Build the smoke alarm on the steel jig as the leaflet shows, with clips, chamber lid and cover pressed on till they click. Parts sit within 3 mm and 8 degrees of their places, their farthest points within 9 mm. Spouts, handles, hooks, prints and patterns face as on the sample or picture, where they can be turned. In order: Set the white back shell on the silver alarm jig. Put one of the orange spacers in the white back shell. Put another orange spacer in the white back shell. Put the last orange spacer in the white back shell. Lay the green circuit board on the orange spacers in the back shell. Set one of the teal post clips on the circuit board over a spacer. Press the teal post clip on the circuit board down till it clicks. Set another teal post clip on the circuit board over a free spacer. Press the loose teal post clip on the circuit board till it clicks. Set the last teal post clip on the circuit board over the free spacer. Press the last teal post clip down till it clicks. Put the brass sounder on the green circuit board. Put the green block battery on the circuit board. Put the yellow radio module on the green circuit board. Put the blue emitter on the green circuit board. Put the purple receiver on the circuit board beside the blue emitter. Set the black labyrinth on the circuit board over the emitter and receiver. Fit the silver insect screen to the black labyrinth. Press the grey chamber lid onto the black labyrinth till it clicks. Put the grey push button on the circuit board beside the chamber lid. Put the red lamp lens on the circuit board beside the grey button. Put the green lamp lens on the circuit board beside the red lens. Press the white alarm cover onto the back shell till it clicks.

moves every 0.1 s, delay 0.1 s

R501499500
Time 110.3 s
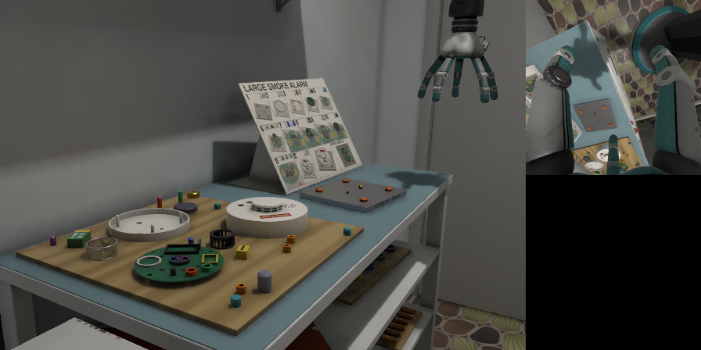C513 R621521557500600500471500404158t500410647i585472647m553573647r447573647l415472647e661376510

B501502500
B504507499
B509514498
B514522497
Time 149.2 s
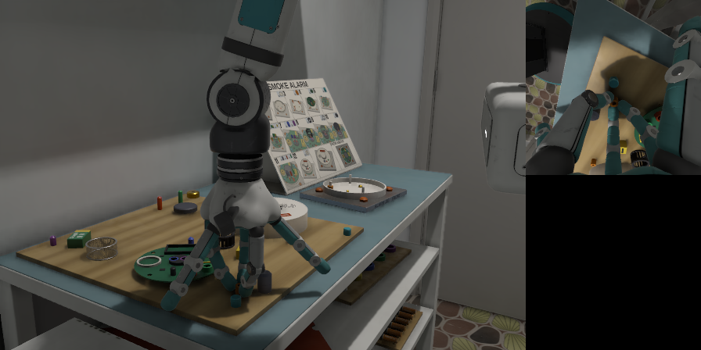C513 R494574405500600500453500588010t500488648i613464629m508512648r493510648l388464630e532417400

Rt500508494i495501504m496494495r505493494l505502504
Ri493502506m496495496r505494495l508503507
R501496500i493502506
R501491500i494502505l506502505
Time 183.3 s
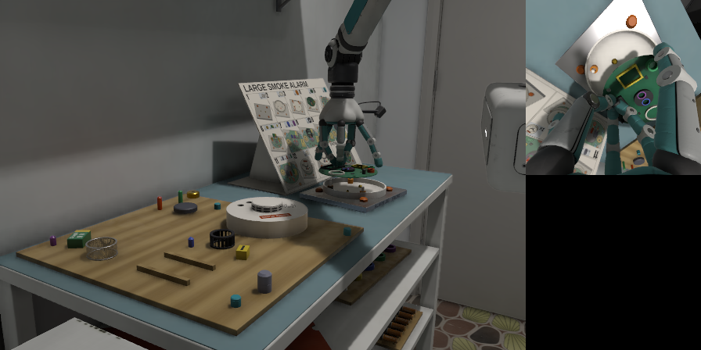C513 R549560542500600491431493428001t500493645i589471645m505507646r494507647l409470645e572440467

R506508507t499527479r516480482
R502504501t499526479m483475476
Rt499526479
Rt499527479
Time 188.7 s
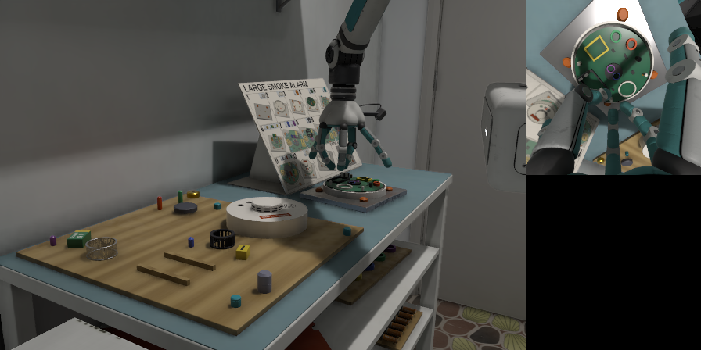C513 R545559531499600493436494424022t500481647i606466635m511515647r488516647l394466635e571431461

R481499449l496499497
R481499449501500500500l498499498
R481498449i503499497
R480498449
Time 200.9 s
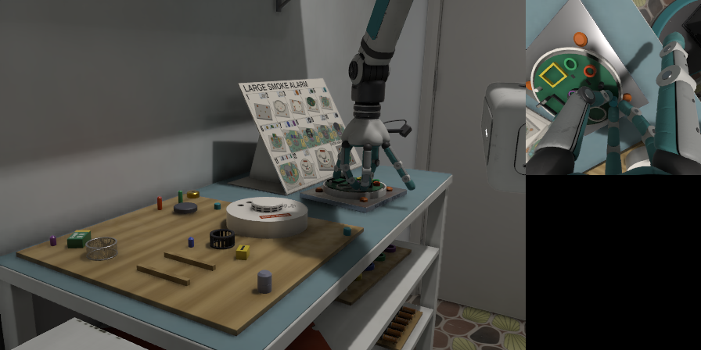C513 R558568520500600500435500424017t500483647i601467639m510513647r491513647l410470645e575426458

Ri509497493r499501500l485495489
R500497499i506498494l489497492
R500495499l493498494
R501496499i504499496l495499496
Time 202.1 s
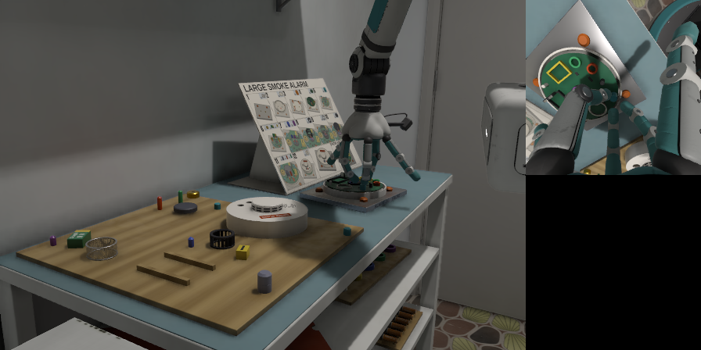C513 R558564520500600500435500424022t500481647i609465633m512515647r489515647l387464629e576424457

Rt500505500m496495500
Rt500505500m496495500r503496500
Rt500505500m496495500r503495500
Rt500505500m496495499r503495500
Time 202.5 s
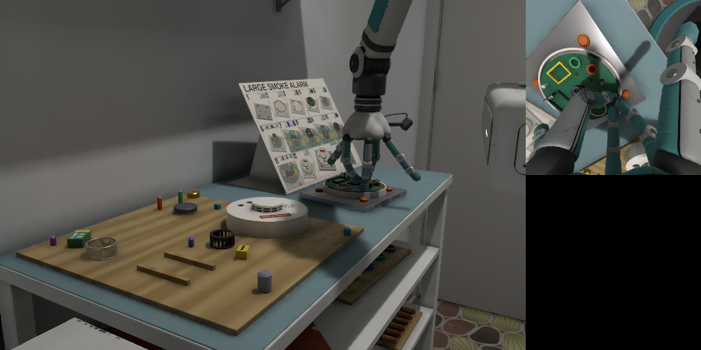C513 R558564520500600500435500424011t500487647i609465633m507511647r492512647l387464629e576424457

Rt500505500m496494501r504495500
Rt500505500m495494501r505495500
Rt500505500r506494501
R500502499t500504498i503499497m494494497r505496497l501500501
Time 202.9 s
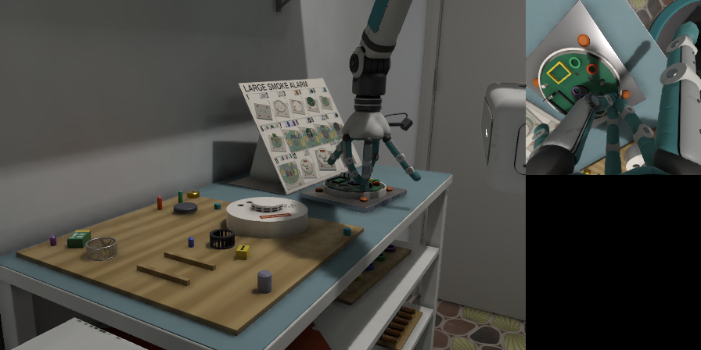C513 R558564520500600500435500424001t500493647i609465633m506506650r493507649l387464629e576424457

R500505499t500508496i501500499m492491495r507493494l505501504
R500506499t500507496i496501503m492492496r507493495l506502505
R501507499t500504498m494495497r506496498l506502505
R501509499t500504498i499500501l506502505
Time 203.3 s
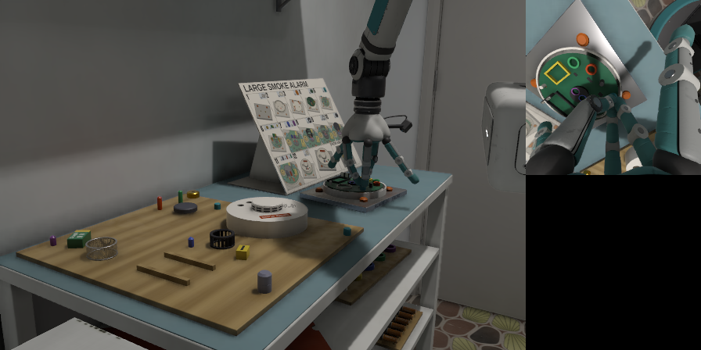C513 R558565520500600500435500424000t500494647i605466636m506504650r494505649l392465633e575425457

R501511499t500506496i503499498m493495496r506495496l506502504
R501513499t500510494i503499498m491493494r508493494l506502504
R502515499t500511493i499500500m490492494r508493494l506502504
R502515499t500511494i497501502l507502504
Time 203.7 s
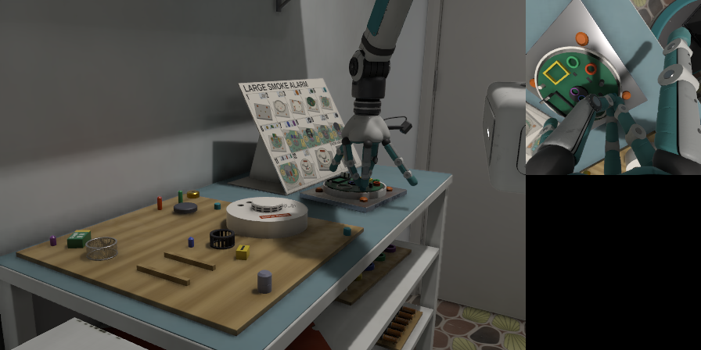C513 R558566520500600500435500424000t500493647i605466636m505502649r494504649l399467638e575425458

R502516500i497501502l507502504
Ri494502504l507502504
Ri494502504l505502503
Ri494502504l505502503
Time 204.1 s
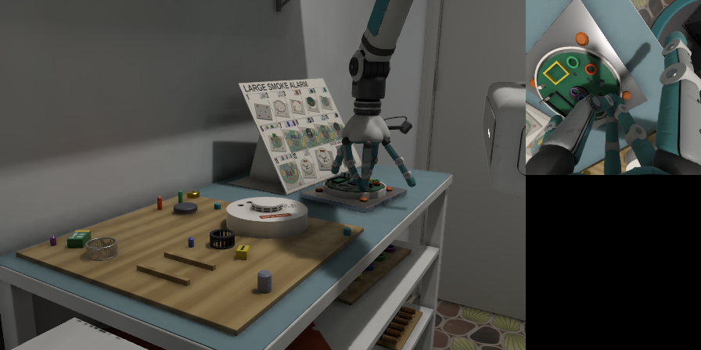C513 R558566520500600500435500424000t500493647i600467640m505502649r494504649l406470642e575425458

Ri496502502l504501502
R502515499
R502511499i498501501
R502505499i496501502
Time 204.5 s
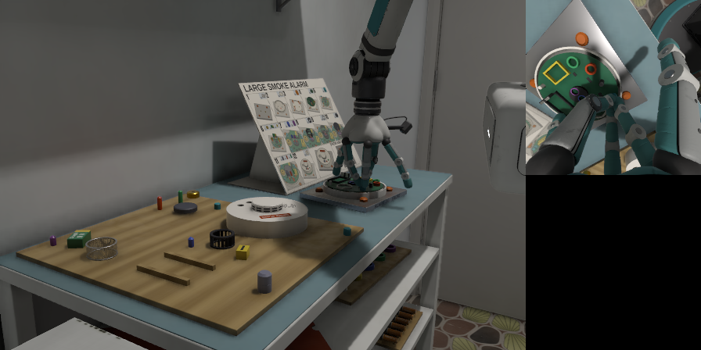C513 R558566520500600500435500424000t500493647i594470643m505502649r494504649l410471645e575425458

R502500500i496501502
R501494497m491493495
R497487486500502500500t500505496i504498497m494497497r506498496l494498497
R492482472500505500500t500495498i513496492m501506498r499506498l484495491
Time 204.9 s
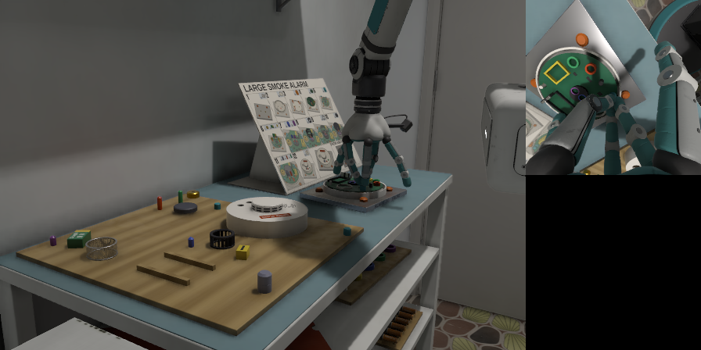C513 R558564519500600499434500425000t500493647i591471645m506503650r494504649l410471645e576424457

R488485459501509500500t500488500i519494488m505512498r494513500l483494489
R485492450500511500500t500488501m506514499r494512500l484495488
R484496447500512500500t500491501i511496491m506512499r496508499l489497491
R483498448500512500500m503505499
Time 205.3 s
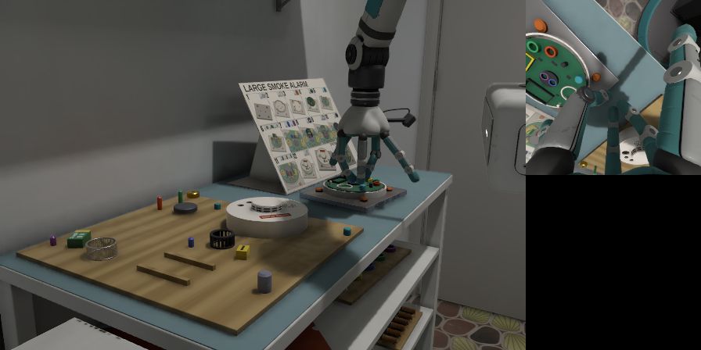C513 R552560501500600500425500434018t500483647i608465633m509513648r489514648l393465634e574415447

R484500448499512500500
R484501448499512500500
R484504449500512500500i501500499
R485507451500511501500
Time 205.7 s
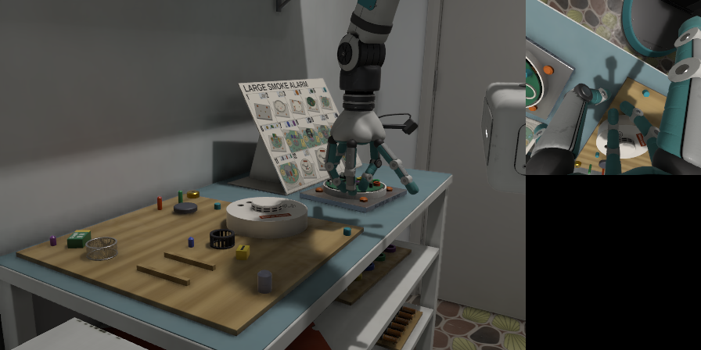C513 R545560479500600500414501449023t500480647i612463629m511516647r488516646l387464629e569409437

R489512460499510501500
R492516471499508500500
R496516484499505500500
R499512493
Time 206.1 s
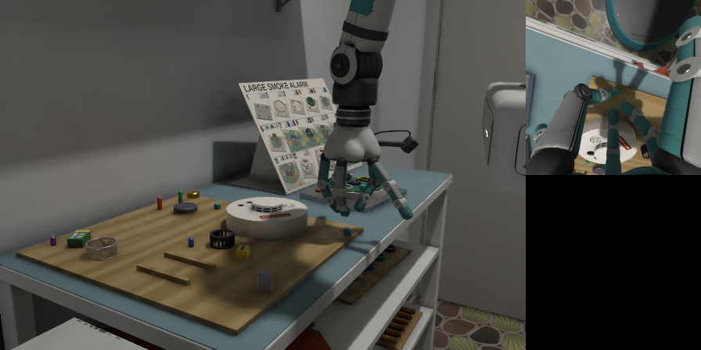C513 R540566463501600500408501461023t500480647i613463629m511516647r488516646l387464629e564408432

hold
R500501500
hold
hold
hold
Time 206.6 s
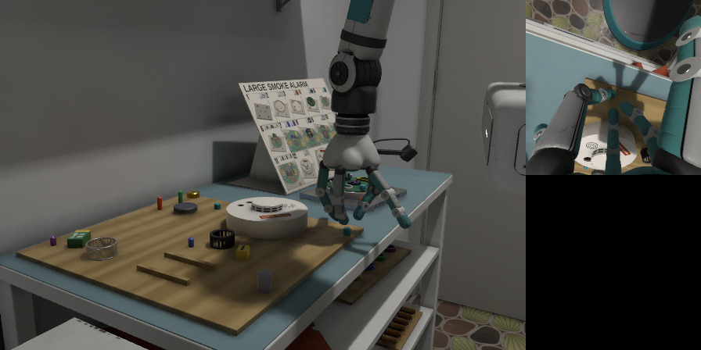C513 R540568462500600500408500462023t500480647i613463629m511516647r488516646l387464629e561410434

hold
R502500500
R502500501
hold
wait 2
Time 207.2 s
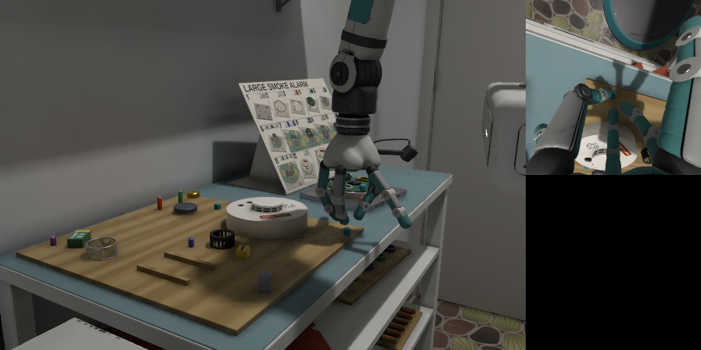C513 R540568463500600500408500462023t500480647i613463629m511516647r488516646l387464629e562410434

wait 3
R500503500
R500507500
R500510500
R501510500
R501509500
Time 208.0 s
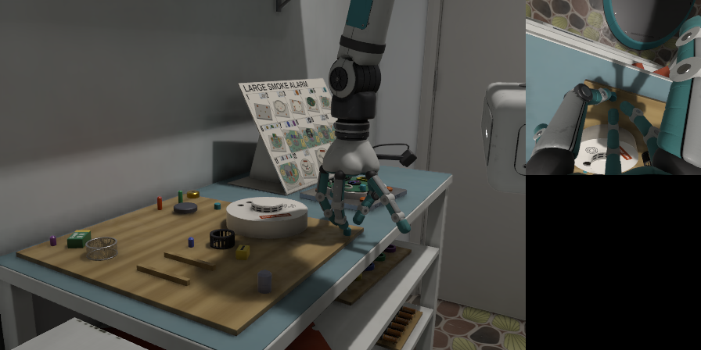C513 R540571463500600500408500462023t500480647i613463629m511516647r488516646l387464629e560412436

R501507500
hold
R501501500
hold
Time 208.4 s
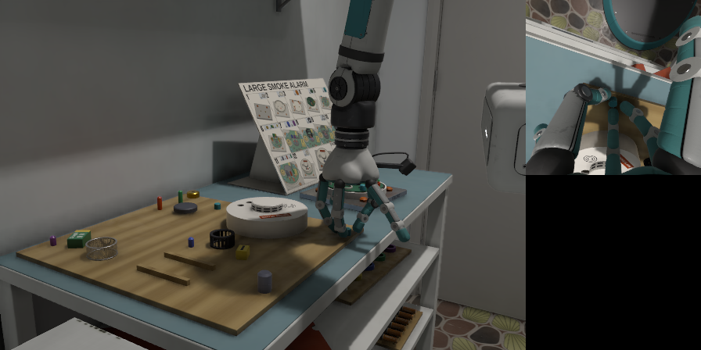C513 R540574463500600499408500462023t500480647i613463629m511516647r488516646l387464629e558414438

Rt500503500m498497500r502498500
Rt500505500m497496500r503497500
Rt500505500m497495500r503497500
Rt500505500m497495500r503496500
Rt500505500m497495500r503496500
